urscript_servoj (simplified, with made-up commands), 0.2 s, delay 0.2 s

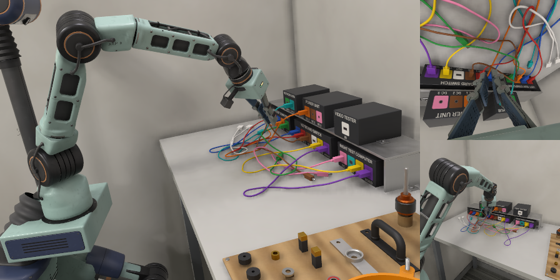R joints 38 28 55 94 -2 39 -38, 629 145 115, 40 43 -81, -73 69 0, 10. Torso joints 145. Base. Camera 464 -976 444, -2 95 -32, 99 -3 -14
servoj([0.6584, 0.4915, 0.9638, 1.6405, -0.0348, 0.6855, -0.6567])
rq_move(237)
set_torso([0.145])
set_base([0.000, 0.000, 0.0000])

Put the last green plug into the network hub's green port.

servoj([0.8399, 0.6908, 1.0536, 1.5665, -0.0594, 0.8457, -1.0422])
set_base([0.000, 0.000, -0.0001])
